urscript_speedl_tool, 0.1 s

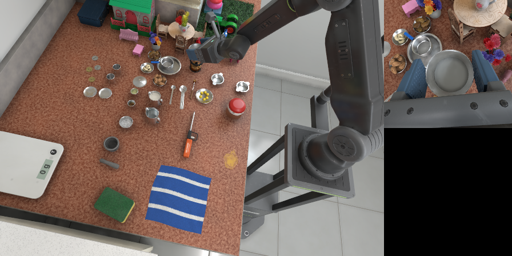R 93 633 633, -60 61 52, 66 0 76, 66. Camera 741, 10 89 44, 99 -11 0

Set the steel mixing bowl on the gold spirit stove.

speedl(in_tool([-0.044, 0.017, 0.037, 0.00, 0.00, 0.00]), a=5)
rq_move(101)
